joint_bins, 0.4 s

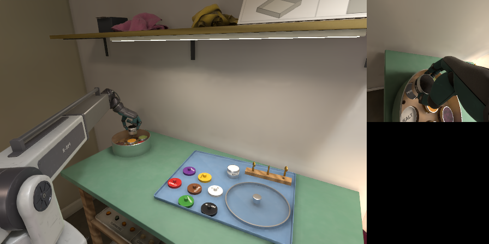R joints -22 89 314 -37 -84 84, 857 207 96, 0 0 -100, 51 -86 0, 45, tips 15 16 122, 24 76 123, 6 76 123, -8 28 65, -17 31 57. Torso joints 654. Base. Camera -137 -440 586, 88 29 -38, 31 -95 -3

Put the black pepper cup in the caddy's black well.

128 119 129 127 135 133 81 128 128 128 128 128 128 128 128 128 128 128 128 128 128 128 128 128 128 128
